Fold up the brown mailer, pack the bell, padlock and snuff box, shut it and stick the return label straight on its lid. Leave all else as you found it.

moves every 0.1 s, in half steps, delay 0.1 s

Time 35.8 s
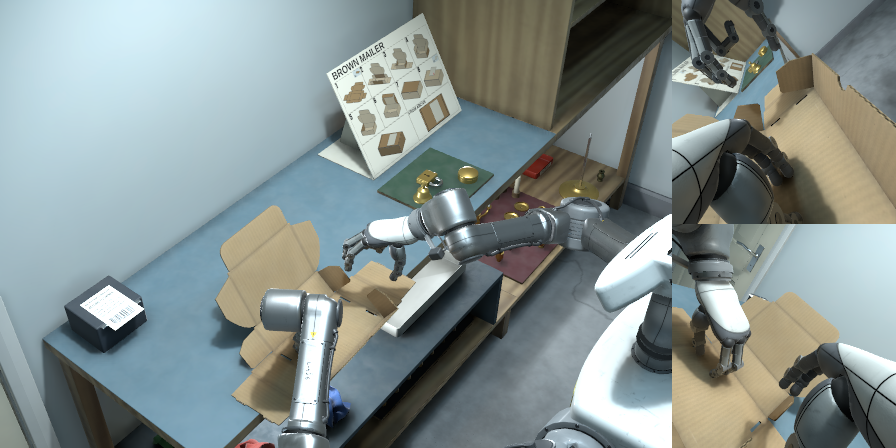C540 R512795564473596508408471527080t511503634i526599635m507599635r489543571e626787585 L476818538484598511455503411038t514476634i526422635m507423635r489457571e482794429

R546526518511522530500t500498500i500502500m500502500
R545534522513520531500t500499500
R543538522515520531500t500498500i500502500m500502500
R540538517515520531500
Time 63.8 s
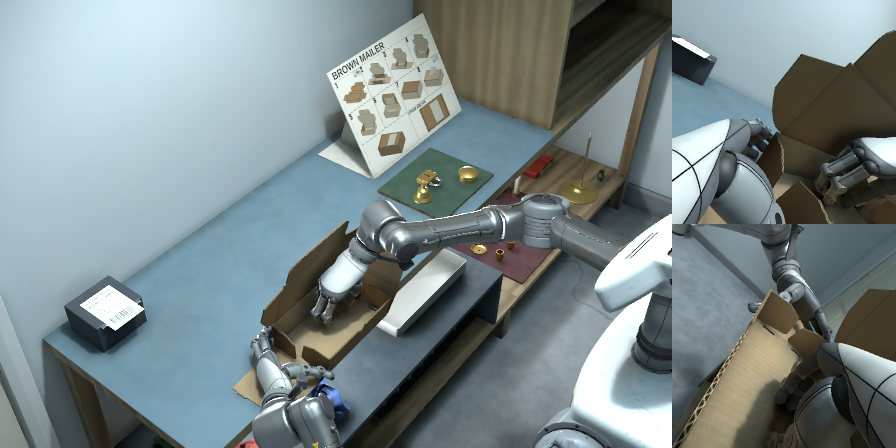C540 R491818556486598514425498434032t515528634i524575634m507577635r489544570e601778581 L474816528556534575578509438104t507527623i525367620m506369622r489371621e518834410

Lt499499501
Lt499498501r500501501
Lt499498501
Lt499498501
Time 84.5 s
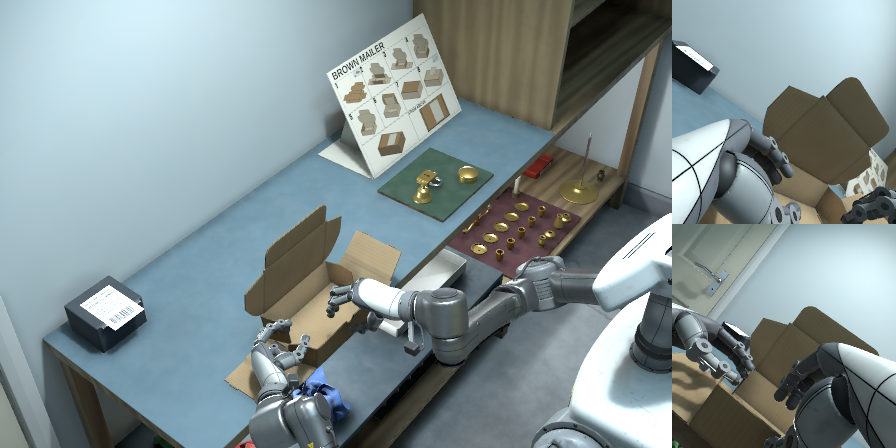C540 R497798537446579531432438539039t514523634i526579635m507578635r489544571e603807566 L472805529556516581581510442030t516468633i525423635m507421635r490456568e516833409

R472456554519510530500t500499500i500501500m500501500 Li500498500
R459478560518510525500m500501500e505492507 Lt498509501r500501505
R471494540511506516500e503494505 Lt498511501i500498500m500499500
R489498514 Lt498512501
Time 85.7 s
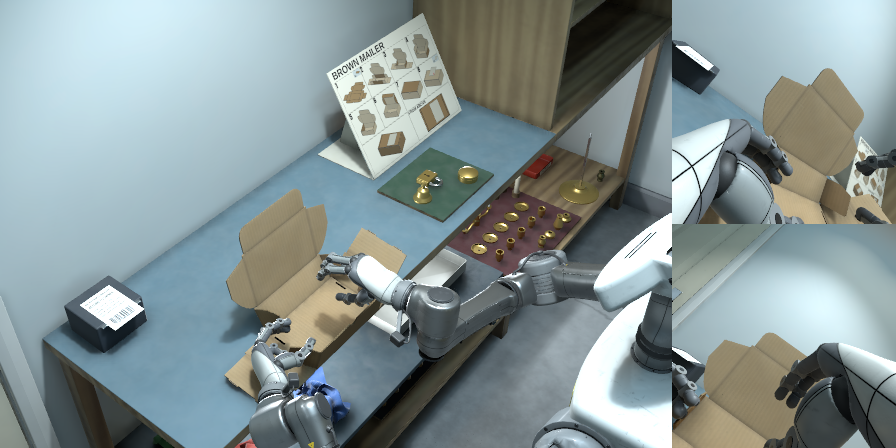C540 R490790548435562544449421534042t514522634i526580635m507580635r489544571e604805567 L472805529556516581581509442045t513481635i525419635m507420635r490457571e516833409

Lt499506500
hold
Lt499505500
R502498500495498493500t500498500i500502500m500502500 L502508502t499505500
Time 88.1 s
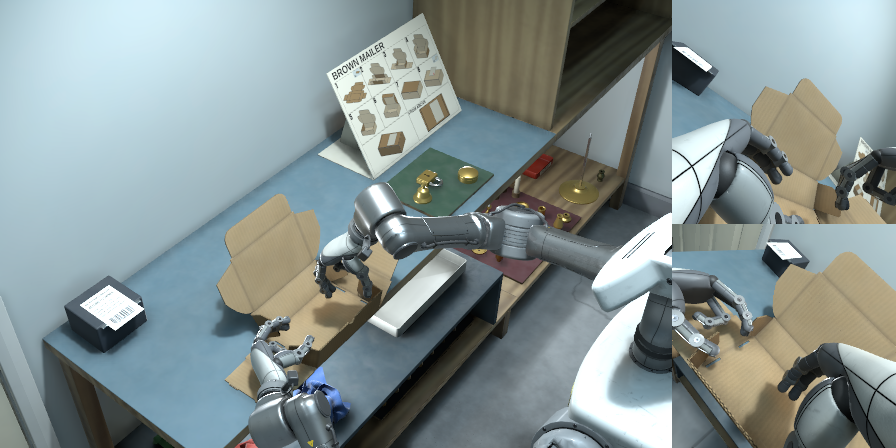C540 R497796550520597491410522538066t512510634i526592636m507592635r489544571e586779573 L472804530556517581581510442043t514479634i525419635m507420636r490457571e516833410

hold
R512518502503500507500
R522538504506500513500
R522548504506500513500
R514548502504500511500
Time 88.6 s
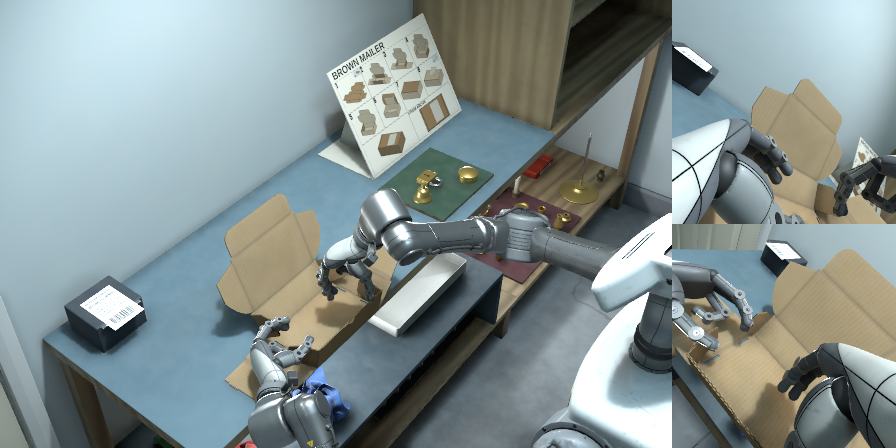C540 R500801551515599494409516539066t512510634i526592636m507592635r489544571e592785574 L471804530556517581581510442043t514479634i525419635m507420636r490457571e516833410

R508552501505500509500
R502552500503500509500
R493546507503500507500
R486542512503500507500 L502494500
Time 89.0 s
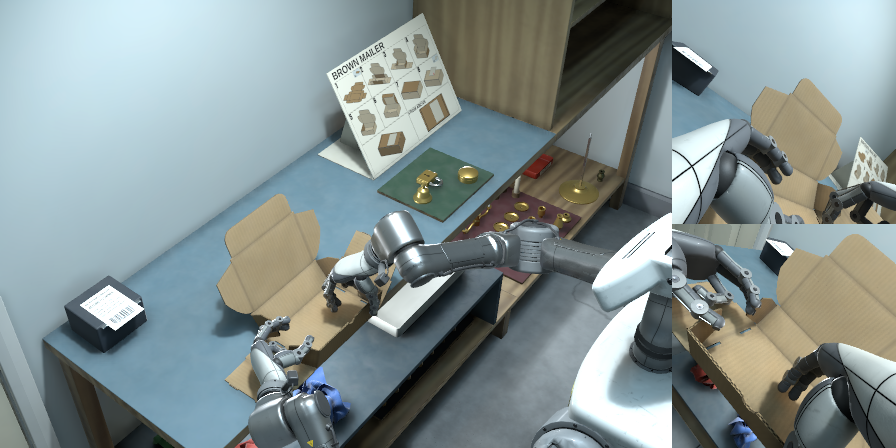C540 R500812552509600496408509539066t512510634i526592636m507592635r489544571e597792573 L471804530556517581581510442043t514479634i525419635m507420636r490457571e516833410

R488538508 L500476500
R497534504e507510497 L497456504500500500500
R502518500 L486458520493500495500
L473474538485500491500
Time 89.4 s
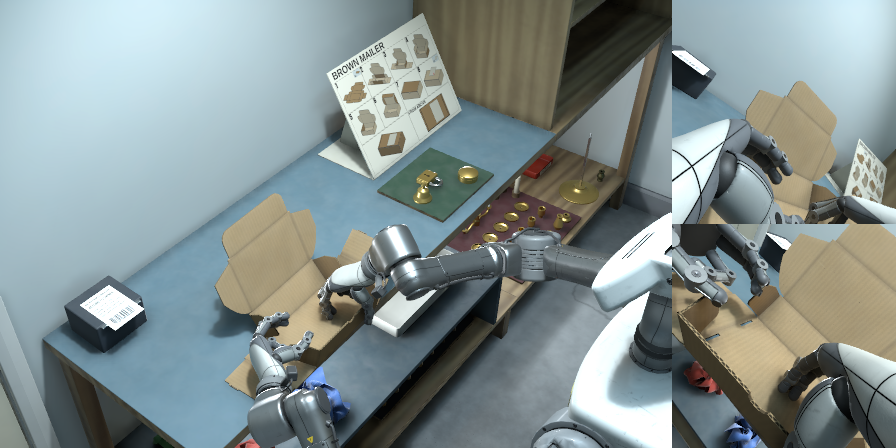C540 R498818553505600498408506539066t512509634i526592635m507591635r489544571e599794573 L471799530556517581581509442043t514479634i525419635m507420636r490457571e512830413

L465492547486502489500
Rm500501501 L462502544489500492500
Rm500502501 L463518538494500499500
Rt500501499i500502500 L468528531499500504500
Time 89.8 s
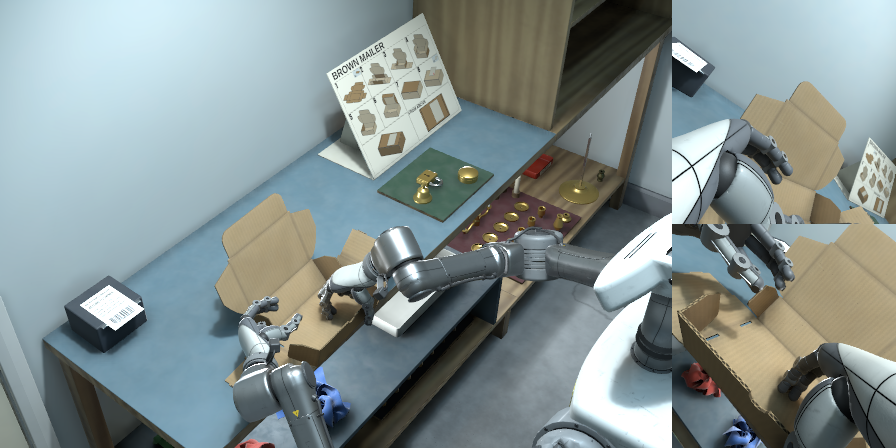C540 R498818553504600498408504539065t512509634i526591635m507591635r489544571e599794573 L464798539558520579581499441043t514479634i525419635m507420636r490457571e505824421

Rm500503501 L479522517
L493508505
R504514499 L505508495
Ri500503501m500504502 L514512490
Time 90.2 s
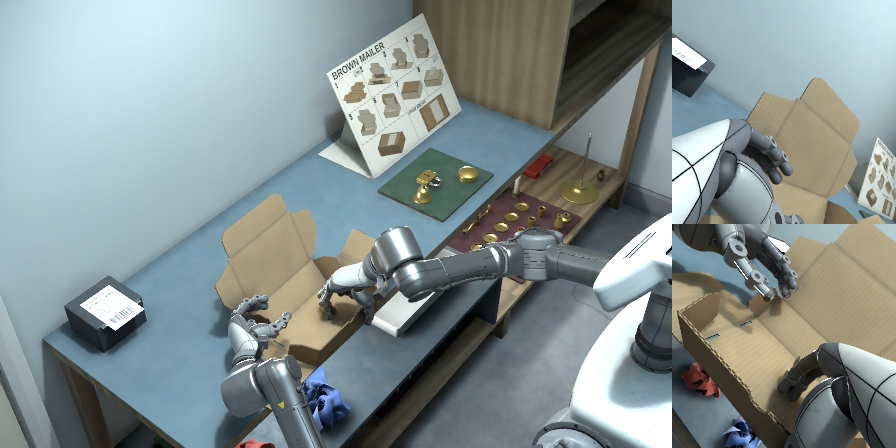C540 R498818553504600498408504539065t512510633i526591635m507591635r489544571e599794573 L460802542558521579580501441043t514479634i525419635m507420636r490457571e504823422

Rt500500501 L521508485
L525500482
Rm500504501 L528498479
Ri500503500m500505501 L528498479m500501499
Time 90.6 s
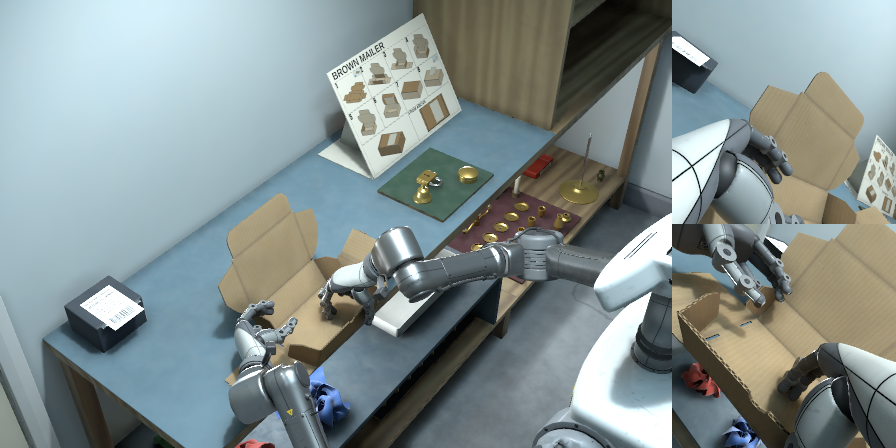C540 R498818553504600498408504539066t512509634i526591636m507591635r489544571e599794573 L464803539558521579581501441043t514479634i525419635m507419636r490457571e508826419

L528502479
L525504482
Ri500503500 L519506485
Rm500505501 L514506490502502500500
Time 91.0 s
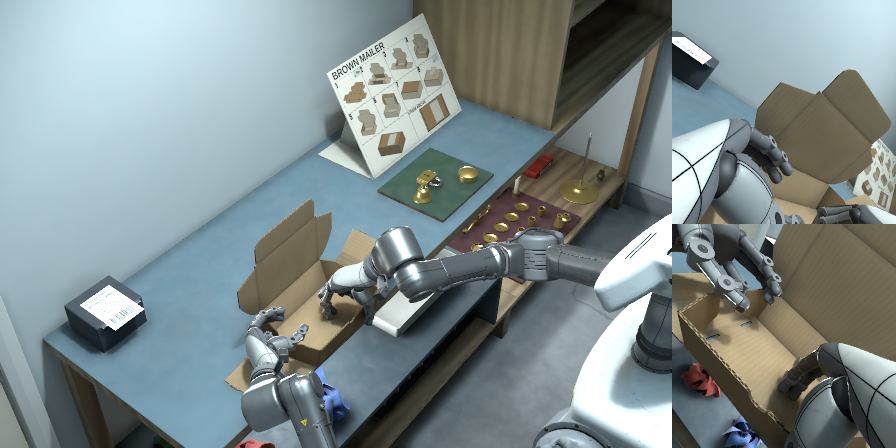C540 R498818553504600498408504539066t512509634i526592636m507592635r489544571e599794573 L470803535557521579581501441043t514479634i525419635m507419635r490457571e511829415

L507512493507504507500m499501500
Rt500501500 L503516496512504514500
Ri500503500
L500508500504500503500m499501500
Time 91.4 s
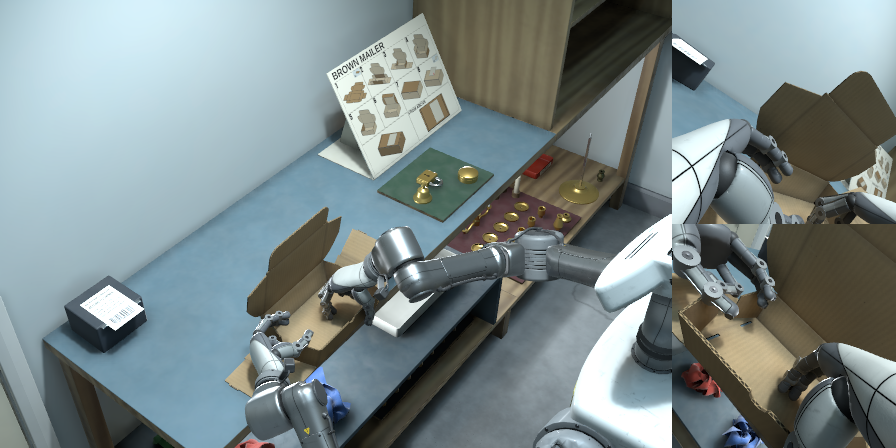C540 R498818553504600498408504539066t512510634i526592636m507592635r489544571e599794573 L471805534558521579579509440041t514477634i525419635m507420635r490457571e512830413

Rm500505501 Lt500503500
Ri500504500 L500508500500500500500
Lt499504500
Rm500506502
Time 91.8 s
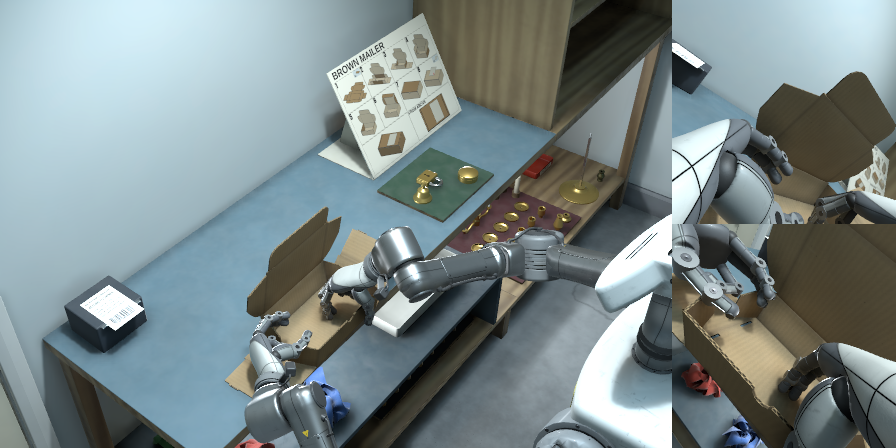C540 R498818553504600498408504539065t512510634i525592636m507592635r489544571e599794573 L471805533558521579579510440041t514476634i525419635m507420635r490457571e512830412

Lt499504500
Lt499505500
hold
hold
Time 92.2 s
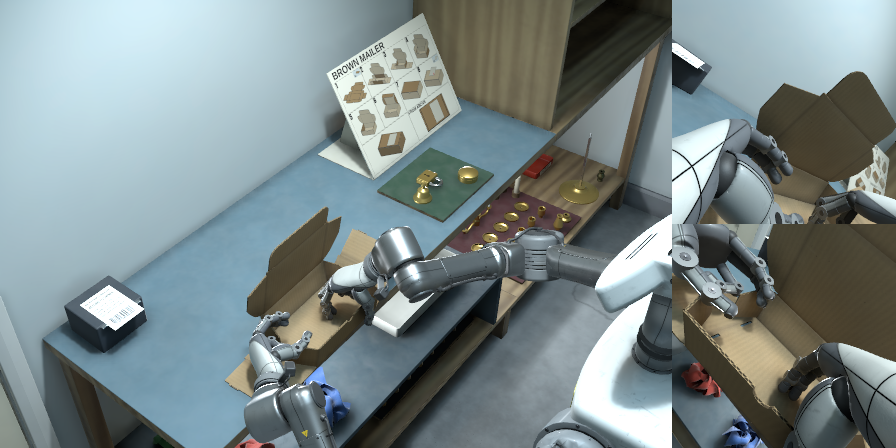C540 R498818553504600498408504539065t512510634i525592636m507592635r489544571e599794573 L471805533558521579579510440042t514478634i525419635m507420635r490457571e512830412

Ri500504499m500506501
Lt499504500
L502506502t499505500m500499501
Rm500507502 L500488500t499508500i500496500m500495501
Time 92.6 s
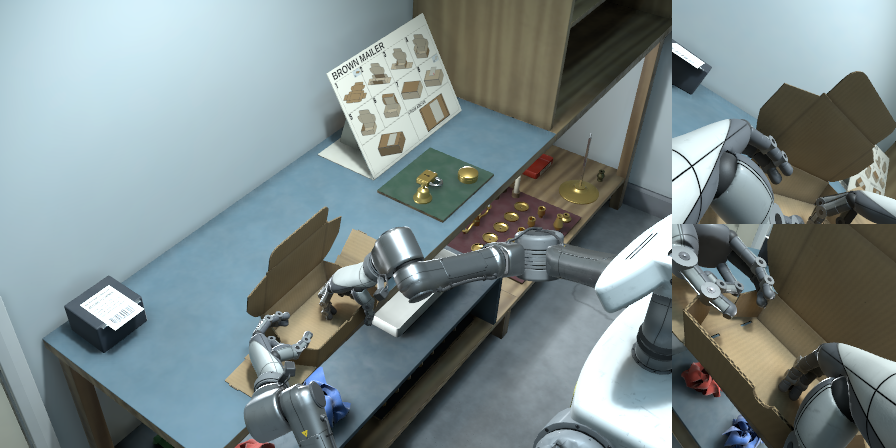C540 R498818553504600498408504539066t512510634i525593635m507592635r489544571e599794573 L471805533558521579579510440043t514479634i525419635m507420635r490457571e512830412

L498462498t499505500i500499500m500498500
Ri501502501 L485452503501498492500t499506500i500497500m500496500
Rt500499500i501501501 L469462515497494481500t500499500m500499499
R502512502495502491500 L459484525496492477500t500501500i500495500m500495500
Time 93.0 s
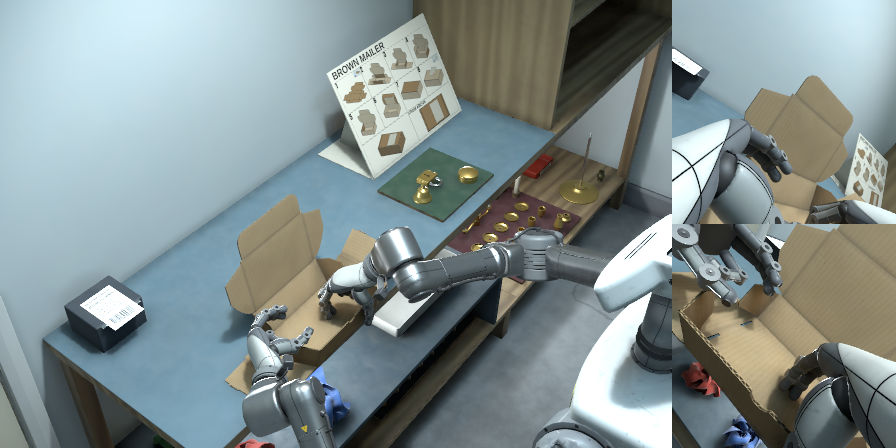C540 R498818553504600499408504539066t512510634i526594635m507592635r489544571e599794573 L469798534558519579580506440054t513486634i525417635m507416636r490457571e509828415

R500510502493502484500m500508502 L460498530495494481500i500495500
R500510502493500483500i500500501 L464516530498496489500m500497500
R500510502493500481500i500499500 L469528529t500501500
R500512502493500484500t500501500 L480526521
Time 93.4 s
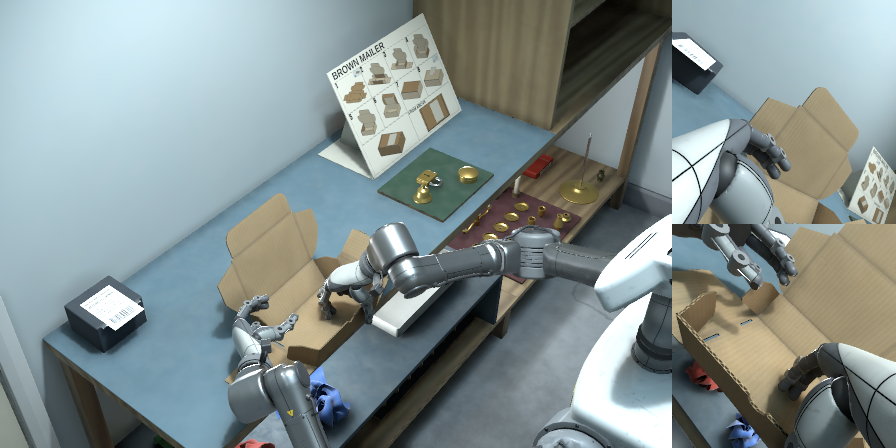C540 R498817553510599496409511539068t512509634i526594636m507592635r489544571e595791573 L460799540557514581582496443058t513486634i525412635m507412635r490457571e506824422

Rt500502500i499500500m500502501
R504514499t500506500i500498500m500498500r500500499 L504508499
Rt500507500m500497500r500500497 L511514494
Rt500506500i500498500 L519514487
